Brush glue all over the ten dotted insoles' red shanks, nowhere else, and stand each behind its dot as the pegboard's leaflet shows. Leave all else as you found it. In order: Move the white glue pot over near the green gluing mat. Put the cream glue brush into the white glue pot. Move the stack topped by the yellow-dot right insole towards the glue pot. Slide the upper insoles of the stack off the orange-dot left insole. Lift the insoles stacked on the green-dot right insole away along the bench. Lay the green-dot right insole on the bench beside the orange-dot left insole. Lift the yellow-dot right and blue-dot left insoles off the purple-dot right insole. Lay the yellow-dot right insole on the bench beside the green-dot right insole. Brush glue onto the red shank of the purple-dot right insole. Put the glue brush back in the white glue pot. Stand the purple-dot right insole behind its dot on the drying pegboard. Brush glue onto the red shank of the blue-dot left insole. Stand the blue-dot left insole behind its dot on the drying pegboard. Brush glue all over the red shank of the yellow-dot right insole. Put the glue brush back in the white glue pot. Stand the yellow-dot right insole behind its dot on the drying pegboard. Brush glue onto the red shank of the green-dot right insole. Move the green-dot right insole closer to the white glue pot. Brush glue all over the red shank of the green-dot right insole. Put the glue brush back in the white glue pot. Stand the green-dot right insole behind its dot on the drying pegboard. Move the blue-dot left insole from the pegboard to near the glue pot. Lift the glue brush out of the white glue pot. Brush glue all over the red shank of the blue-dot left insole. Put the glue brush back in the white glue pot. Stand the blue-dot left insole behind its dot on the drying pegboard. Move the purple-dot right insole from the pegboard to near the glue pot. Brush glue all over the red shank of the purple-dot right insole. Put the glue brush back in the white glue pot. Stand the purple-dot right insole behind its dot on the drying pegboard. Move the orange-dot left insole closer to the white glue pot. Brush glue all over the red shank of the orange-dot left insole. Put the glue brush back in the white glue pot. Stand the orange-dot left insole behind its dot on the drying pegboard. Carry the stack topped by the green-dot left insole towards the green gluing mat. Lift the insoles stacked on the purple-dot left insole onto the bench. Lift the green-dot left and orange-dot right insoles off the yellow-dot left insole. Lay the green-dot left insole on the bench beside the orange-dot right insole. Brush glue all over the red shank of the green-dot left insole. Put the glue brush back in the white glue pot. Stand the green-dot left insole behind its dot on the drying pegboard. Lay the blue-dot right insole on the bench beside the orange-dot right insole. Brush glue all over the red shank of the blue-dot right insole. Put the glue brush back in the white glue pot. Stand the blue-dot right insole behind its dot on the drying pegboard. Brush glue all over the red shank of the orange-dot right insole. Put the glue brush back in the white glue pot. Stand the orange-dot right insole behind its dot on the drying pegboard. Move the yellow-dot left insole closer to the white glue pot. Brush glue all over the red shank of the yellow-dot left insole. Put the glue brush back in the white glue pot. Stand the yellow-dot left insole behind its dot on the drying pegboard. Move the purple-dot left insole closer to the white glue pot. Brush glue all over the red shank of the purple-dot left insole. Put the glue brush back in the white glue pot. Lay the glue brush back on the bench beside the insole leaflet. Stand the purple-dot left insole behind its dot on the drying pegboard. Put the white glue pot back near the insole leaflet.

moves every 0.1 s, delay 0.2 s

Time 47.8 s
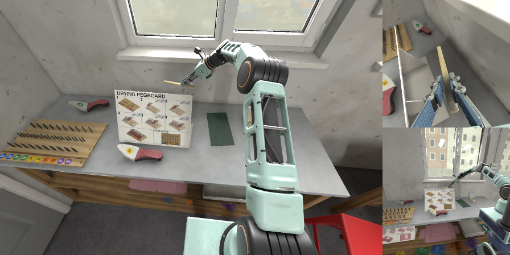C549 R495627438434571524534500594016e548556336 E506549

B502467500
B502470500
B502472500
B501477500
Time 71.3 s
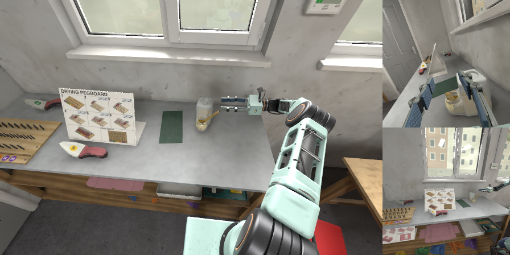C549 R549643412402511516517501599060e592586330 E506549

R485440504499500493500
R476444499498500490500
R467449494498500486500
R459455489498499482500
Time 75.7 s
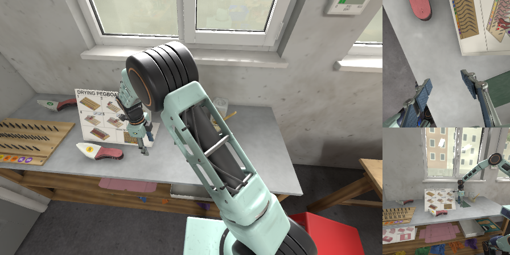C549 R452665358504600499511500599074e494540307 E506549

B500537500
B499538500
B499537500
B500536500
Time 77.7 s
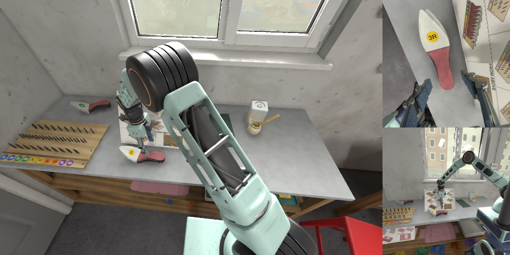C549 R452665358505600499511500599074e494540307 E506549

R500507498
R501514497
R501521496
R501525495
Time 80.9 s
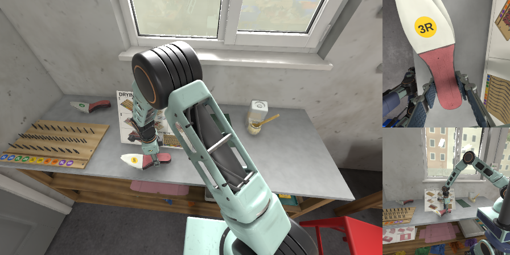C549 R465681347503600501478500598045e497539309 E506549

R544500496499468500500e533490509
R544500501500468500500e535492510
R544500505500469499500e537495511
R545499511500469499500e539497511
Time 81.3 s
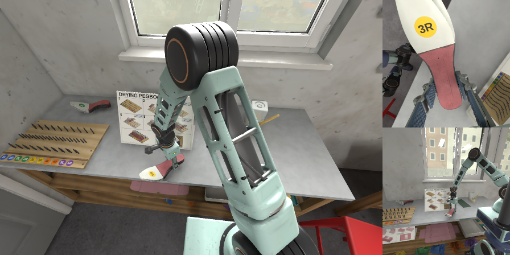C549 R484681343502600502433500574045e511533312 E506549

R546500516500468499500e542499511
R547500521500468500500
R545500524500470500500
R537501524500476499500
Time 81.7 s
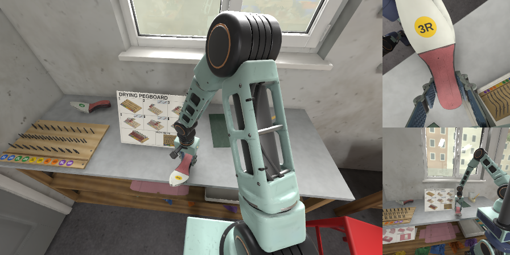C549 R501681346501600503408500539045e528531317 E506549

R525504520501484499500
R512510512501491499500
R504514505
R501514501
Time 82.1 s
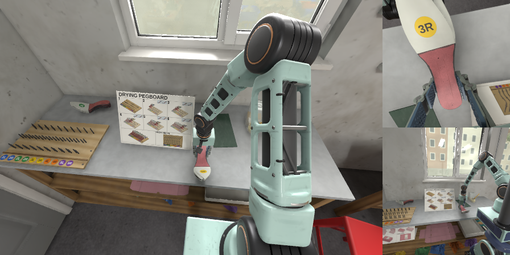C549 R519682358500600504400500497045e545534321 E506549

R501512500500500500500
R500507500
R500502500500500500510
hold
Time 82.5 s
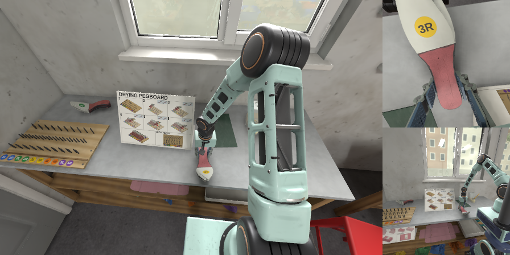C549 R520688359500600504400500494045e544538325 E506549

hold
hold
hold
R500499500
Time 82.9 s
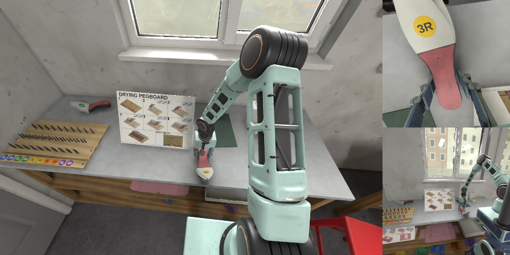C549 R520688359500600504400500494056e544539325 E506549

R500498500
hold
R500499500
hold
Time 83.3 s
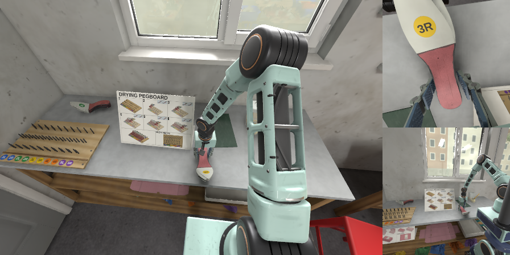C549 R520688359500600504400500494056e544539325 E506549

hold
hold
R500502500
R500505500
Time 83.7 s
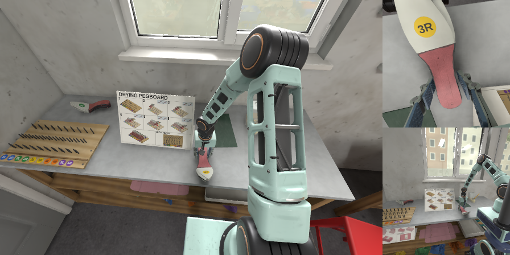C549 R520688359500600504400500494056e544538325 E506549

R500506500
R500506500
R500506500
R500500500
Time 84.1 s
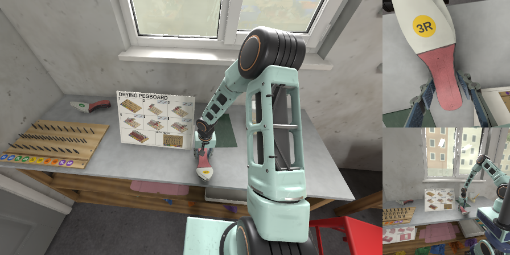C549 R520689359500600504400500494056e543540326 E506549

hold
hold
hold
hold
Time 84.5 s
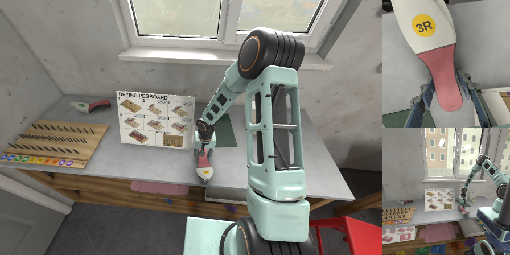C549 R520690359500600504400500494056e543540326 E506549

hold
R500496500
R500492500
R500490500
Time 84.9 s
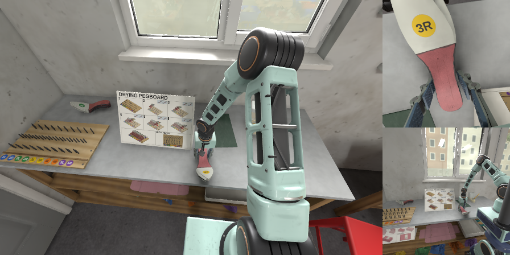C549 R520690359500600504400500494056e543540326 E506549

R500491500
R501495500
hold
hold
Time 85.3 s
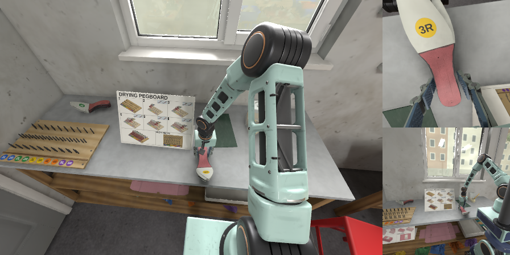C549 R520686359500600505400500494056e544537324 E506549

R499500500500500500477
hold
hold
hold
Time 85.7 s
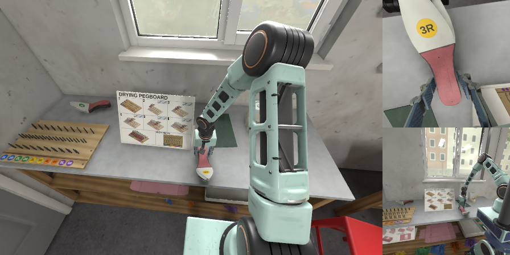C549 R520686359500600504400500494054e544537324 E506549

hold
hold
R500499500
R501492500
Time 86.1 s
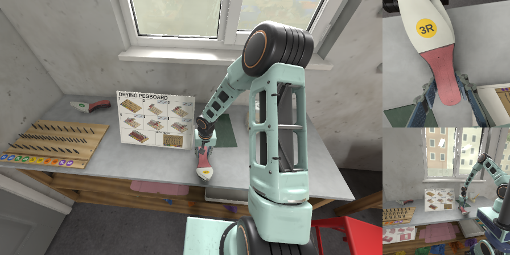C549 R520686359500600504400500494046e544537324 E506549

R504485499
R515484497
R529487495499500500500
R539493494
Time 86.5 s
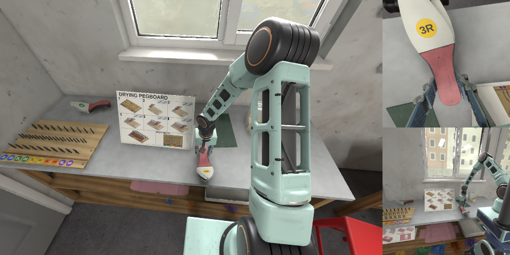C549 R521682359500600505400500494046e546535322 E506549

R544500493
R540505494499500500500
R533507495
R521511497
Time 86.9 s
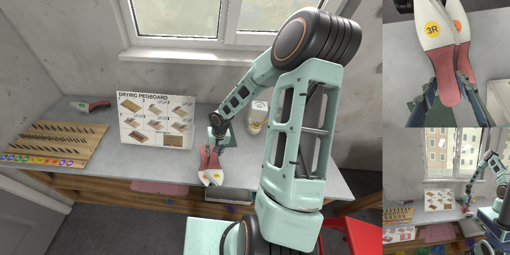C549 R536679357499600504400500494047e556531317 E506549

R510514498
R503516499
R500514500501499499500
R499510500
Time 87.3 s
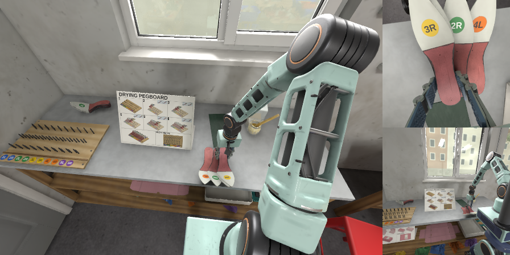C549 R546683355499600502400499494046e563534318 E506549

R499510499500500498510
hold
hold
hold
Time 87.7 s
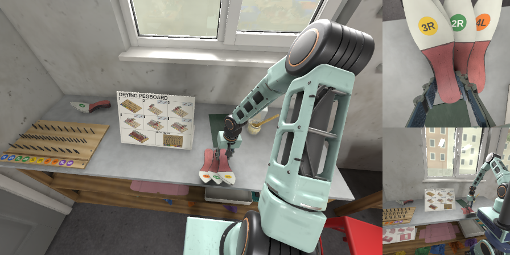C549 R546685356498600503400498493046e564536320 E506549

R503507499
R503504499501500498500
R502501499
R501501499501500498500
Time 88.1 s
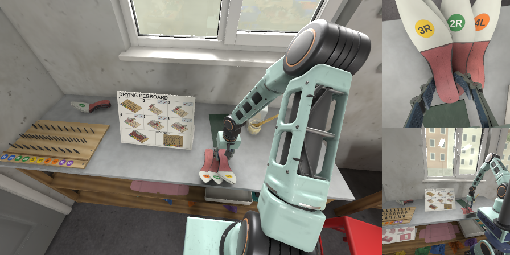C549 R546686356498600503400498494055e563536320 E506549

hold
hold
R500493499e499495496
R501483499500500499500e505489488
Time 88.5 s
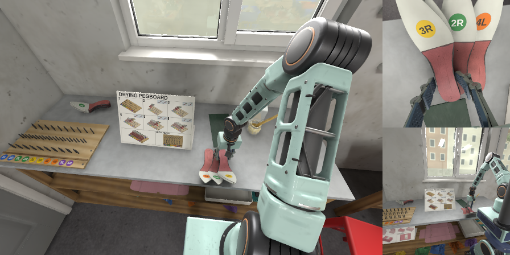C549 R546685356498600504400499494055e562535319 E506549

R502473497501502502500
R504471492501505507484
R509479486502510514500e542490466
R513489481502514520500e556500463
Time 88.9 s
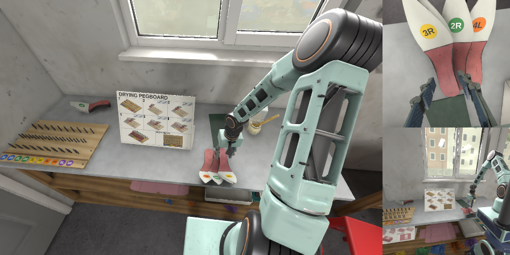C549 R547678354498600505400498495056e565530314 E506549

R514494479502515522500e567511459
R515496479501515523500e570520454
R515497478499515525500e570530448
R515497476498515527500e568540441
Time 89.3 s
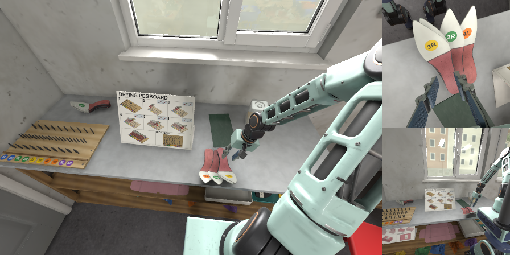C549 R552672347475596510404473513040e587529298 E506549

R516498475497516529500
R517499475495515529500
R517500475493513530500
R516502475492512530500
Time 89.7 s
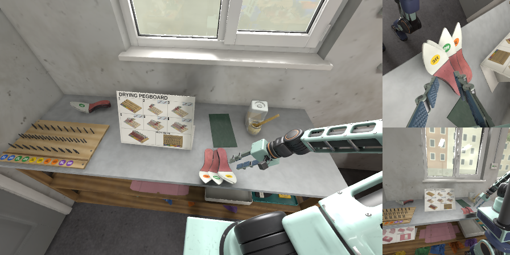C549 R559670337443580517427441535040e616544274 E506549

R516503475491511529500
R516504475490509528500
R514505478491506525500
R510506484493504519500
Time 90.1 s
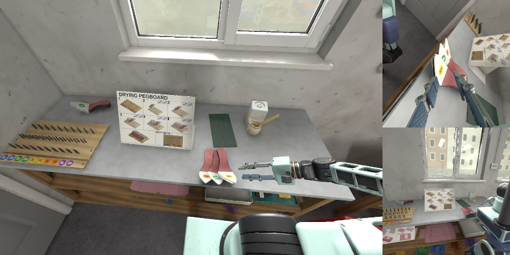C549 R566670327417551522467423554040e629567255 E506549

R506505490495502511500
hold
R500500500499500501500
R500500500
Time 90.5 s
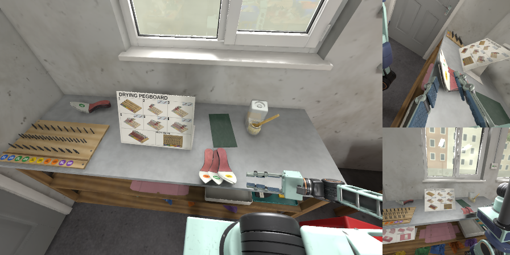C549 R571672320407528524493423564040e633582250 E506549

hold
R498502501500500500492
R492507503500502500500
R485512505500505500500
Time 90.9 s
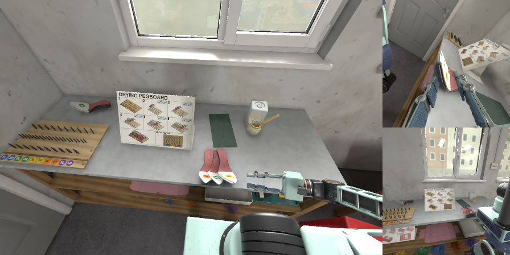C549 R572672319407527524494424565040e633582250 E506549

R480517506500506500500e501516490
R477519507500507499500
R476518508500507499500
R476515508500505500500
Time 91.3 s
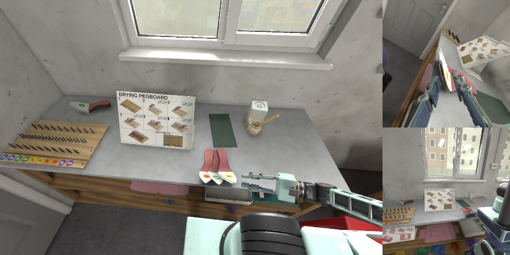C549 R566677321408527529498424565032e633587249 E506549

R477512509500503500500
R479508509
R482506508
R487504506
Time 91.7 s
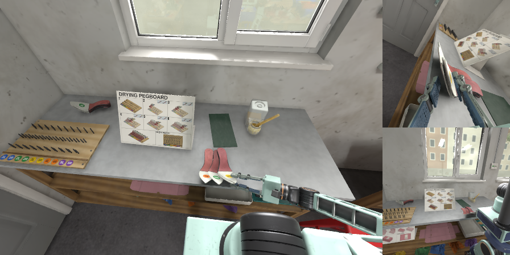C549 R555683325411527536503424565032e633595248 E506549

R493502503
hold
R500500500
R500500500500500500468
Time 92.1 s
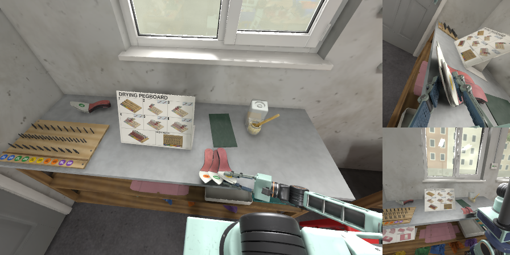C549 R549685327411527536503424565032e633598250 E506549

hold
hold
hold
hold
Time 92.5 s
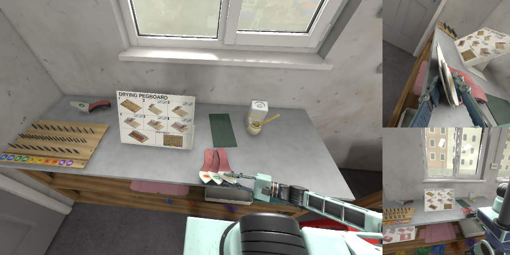C549 R549685327411527536503424565025e633598250 E506549

hold
hold
hold
hold
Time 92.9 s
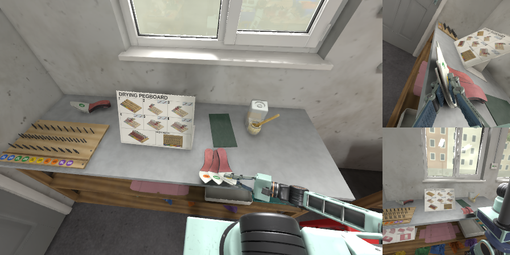C549 R549685327411527536503424564011e633598250 E506549

hold
hold
hold
hold
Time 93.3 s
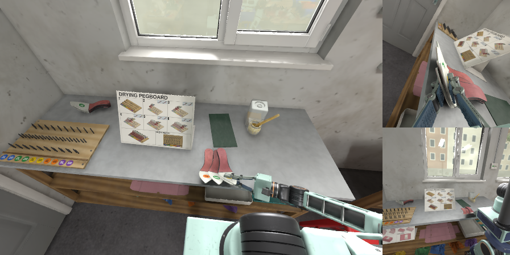C549 R549685327411527536503423564011e633598250 E506549

hold
hold
hold
hold
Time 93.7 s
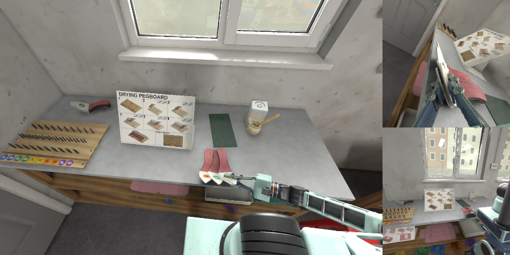C549 R549685327411527536503423564011e633598250 E506549

hold
hold
hold
hold
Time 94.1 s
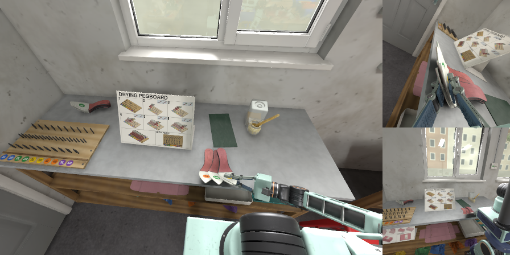C549 R549685327411527536503423564011e633598250 E506549

hold
hold
hold
hold
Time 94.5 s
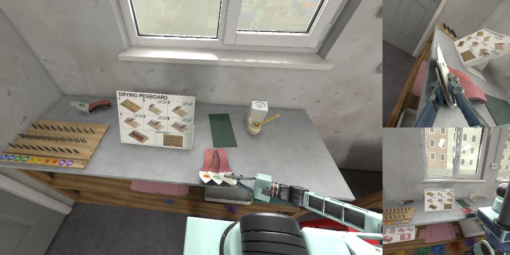C549 R549685327411527536503423564011e633598250 E506549

hold
hold
hold
hold
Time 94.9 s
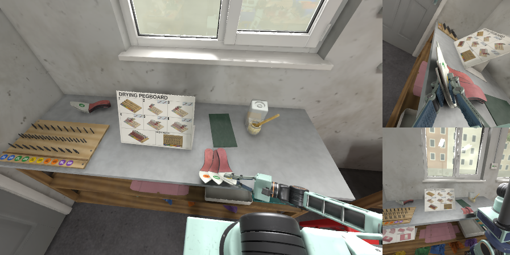C549 R549685327411527536503423564011e633598250 E506549

hold
hold
hold
hold
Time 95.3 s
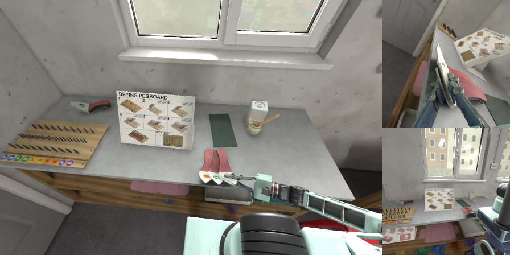C549 R549685327411527536503423564011e633598250 E506549

hold
hold
hold
hold
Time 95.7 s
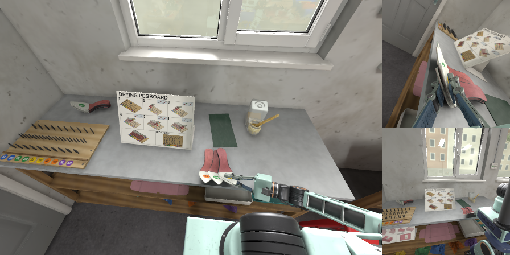C549 R549685327411527536503423564011e633598250 E506549

hold
hold
hold
hold
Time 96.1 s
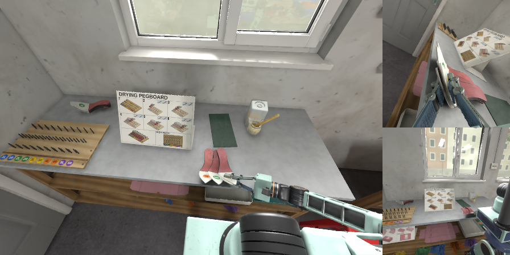C549 R549685327411527536503423564011e633598250 E506549

hold
hold
hold
hold
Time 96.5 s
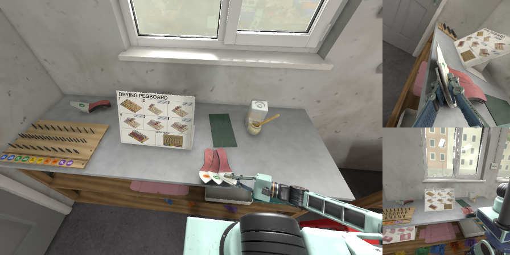C549 R549685327411527536503423564011e633598250 E506549

hold
hold
hold
hold
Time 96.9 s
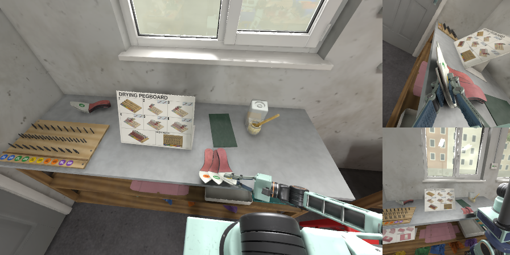C549 R549685327411527536503423564011e633598250 E506549

hold
hold
hold
hold
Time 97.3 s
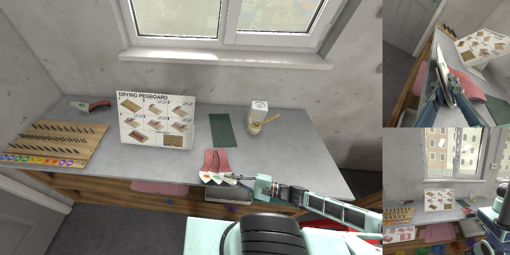C549 R549685327411527536503423564011e633598250 E506549

R501494500
R503487500
R515484498
R530486495501501500500
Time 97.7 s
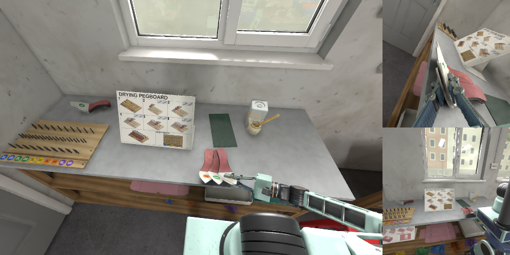C549 R549684327411527536503424565011e633597250 E506549

R543490494
R548493494500501501500e499491491
R551494493e499494492
R550496493500501500500e499497495
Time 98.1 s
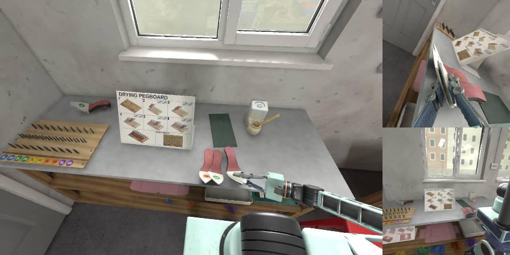C549 R561678326411528537503424565011e633589247 E506549

R550497493e499500495
R551497493500501500500e500504498
R551499493500502501500e501508502
R550501493e501510504
